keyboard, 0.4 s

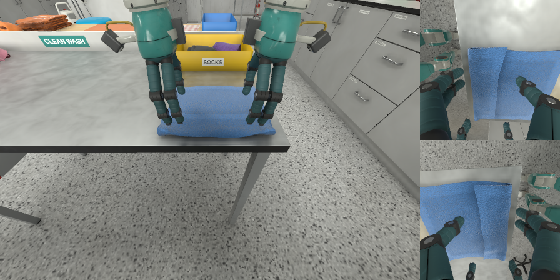R 88 175 267, -10 99 -3, 0 -3 -100, 91, tips 0 -55 146, 12 53 147, -12 53 146. L -69 174 268, 11 99 -3, 0 3 100, 92, tips 0 55 145, 12 -54 147, -12 -53 147. Base. Head 0 48. Camera 1036, 0 74 67, 100 0 0

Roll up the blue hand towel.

R> f8 s5 i2 L> f8 s5 i2
